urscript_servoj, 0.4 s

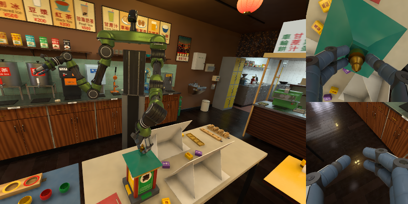R joints 72 13 142 30 -94 101, 268 -682 571, 9 -82 -56, -99 -10 0, 20, tips 0 -19 146, 12 18 146, -12 18 146. L joints -1 50 40 34 -112 60, 692 152 279, 0 1 -100, -61 -79 0, 25, tips 0 21 145, 12 -20 146, -12 -21 147. Torso joints 817. Base. Camera 1255 174 722, -95 3 -31, 1 100 7
servoj([1.2495, 0.2280, 2.4832, 0.5161, -1.6430, 1.7546]) # right
rq_move(215) # right
set_thumb([0.000, -0.019, 0.146]) # right
set_index([0.012, 0.018, 0.146]) # right
set_middle([-0.012, 0.018, 0.146]) # right
servoj([-0.0196, 0.8691, 0.6895, 0.5868, -1.9510, 1.0484]) # left
rq_move(204) # left
set_thumb([0.000, 0.021, 0.145]) # left
set_index([0.012, -0.020, 0.146]) # left
set_middle([-0.012, -0.021, 0.147]) # left
set_torso([0.817])
set_base([0.000, 0.000, 0.0000])

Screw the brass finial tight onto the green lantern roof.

servoj([1.2489, 0.2281, 2.4824, 0.5155, -1.6425, 1.7544]) # right
rq_move(216) # right
servoj([0.0027, 0.6599, 1.0717, 0.6946, -1.6344, 1.7483]) # left
rq_move(189) # left
set_thumb([0.000, 0.025, 0.145]) # left
set_index([0.012, -0.024, 0.146]) # left
set_middle([-0.012, -0.025, 0.147]) # left
set_base([0.000, 0.000, -0.0003])
